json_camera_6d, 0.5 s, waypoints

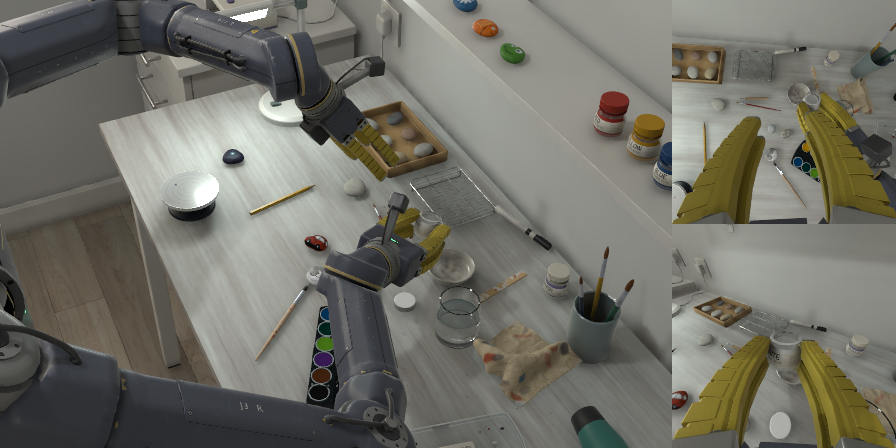R 149 9 1540, 53 -31 79, 81 45 -37, 34. L 58 -105 1484, 51 48 71, 53 47 -70, 55. Camera 1168, -1 -75 -67
{"right": {"position": [0.149, 0.009, 1.540], "rotation": [0.241, -0.838, -0.490, 0.810, 0.452, -0.373], "gripper": 0.034}, "left": {"position": [0.058, -0.105, 1.484], "rotation": [0.672, -0.741, 0.017, 0.535, 0.470, -0.702], "gripper": 0.055}}

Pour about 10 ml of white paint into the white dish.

{"right": {"position": [0.167, 0.044, 1.583], "rotation": [0.486, -0.828, -0.280, 0.713, 0.560, -0.421], "gripper": 0.024}, "left": {"position": [0.034, -0.105, 1.510], "rotation": [0.331, -0.852, 0.406, 0.927, 0.211, -0.311], "gripper": 0.054}}
